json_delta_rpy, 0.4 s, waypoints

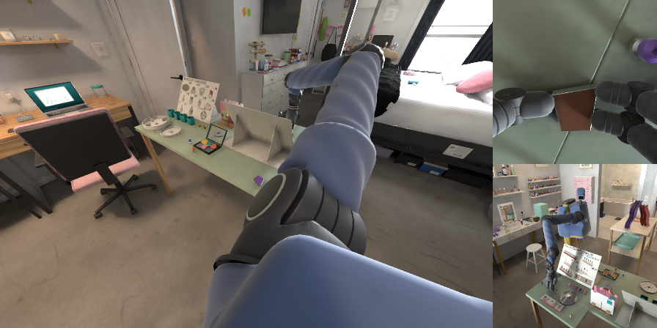R 236 -1133 809, 0 0 -100, 10 -99 0, 35, tips 0 -30 158, 15 27 159, -15 26 159. Base. Head -66 39. Camera 86 -88 1376, 32 -70 -64, -91 -41 0

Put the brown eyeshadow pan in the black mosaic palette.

{"arm": {"position": {"x": 0.3, "y": -0.1, "z": 9.2}, "rotation": {"roll": -0.4, "pitch": -0.1, "yaw": 0.0}, "grip": 0.13, "thumb": {"thumb_x": 0.0, "thumb_y": 6.0, "thumb_z": -2.0}, "index": {"index_x": 0.0, "index_y": -4.0, "index_z": -1.0}, "middle": {"middle_x": 0.0, "middle_y": -4.0, "middle_z": -0.9}}, "base": {"forward": 0.1, "left": 0.0, "turn_left": 0.0}}
